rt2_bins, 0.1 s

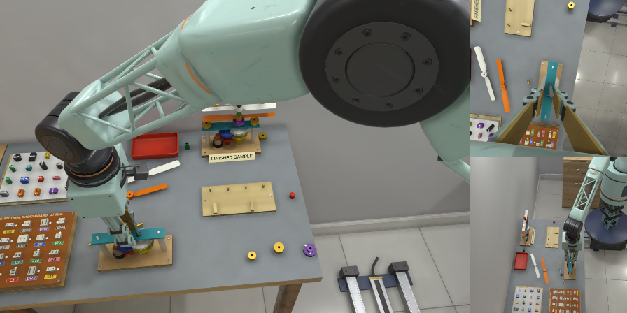R 558 -800 111, -1 1 -100, 50 86 1, 24. Base. Camera 600 -331 879, -37 -51 -78, -81 58 1

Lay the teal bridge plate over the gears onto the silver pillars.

0 127 128 128 129 128 127 255 128 128 128
